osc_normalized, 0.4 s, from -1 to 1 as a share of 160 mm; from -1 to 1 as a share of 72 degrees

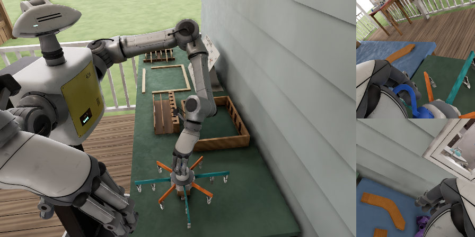R 444 -532 546, 0 0 -100, 100 0 0, 104, tips 9 -10 133, 25 112 135, 7 113 135, -11 113 131. L 493 -72 158, 0 0 -100, 26 96 0, 53, tips 13 -15 134, 25 -85 135, 7 -85 136, -11 -85 131. Base. Camera 615 -701 852, -16 79 -59, 98 17 -4

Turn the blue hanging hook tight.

[0.000, 0.000, 0.000, 0.000, 0.000, 0.000, -1.00, 0.000, 0.000, 0.000, 0.000, 0.000, 0.000, 0.000, 0.000, 0.000, 0.000, 0.000, 0.000, 0.001, -0.002, -0.057, 0.000, 0.000, 0.000, 0.24, 0.006, -0.033, 0.000, 0.000, 0.041, 0.000, 0.000, 0.042, 0.000, -0.006, 0.041, 0.000, 0.000, 0.000, 0.000]
